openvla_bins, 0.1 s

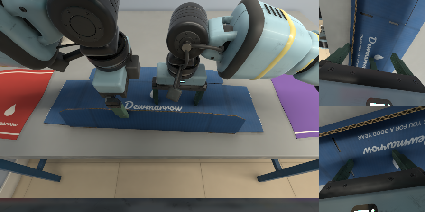R 50 -17 432, 0 55 84, -100 -3 2, 105. L -82 -35 365, 1 41 91, 3 -91 41, 110. Base. Head 0 56. Camera 364, 0 -56 -83

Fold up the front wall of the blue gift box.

128 128 128 128 128 128 244 128 132 124 128 128 128 254 128 128 128 128 128
